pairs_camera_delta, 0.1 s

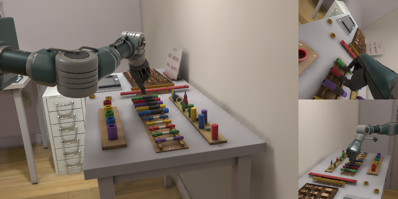R -26 -36 1153, 32 89 33, -18 -28 94, 15, tips 15 26 124, 15 68 126, 6 43 74, -10 40 66, -21 39 60. Base. Camera 1177, -7 -95 -30

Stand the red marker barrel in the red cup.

position x=+0 y=+5 z=+2 grip=+1 thumb thumb_x=+0 thumb_y=+0 thumb_z=+0 index index_x=+1 index_y=+0 index_z=-1 middle middle_x=+0 middle_y=+1 middle_z=+0 ring ring_x=+1 ring_y=+0 ring_z=+0 little little_x=+0 little_y=+0 little_z=+0 | base forward=+0 left=+0 turn_left=+0.0
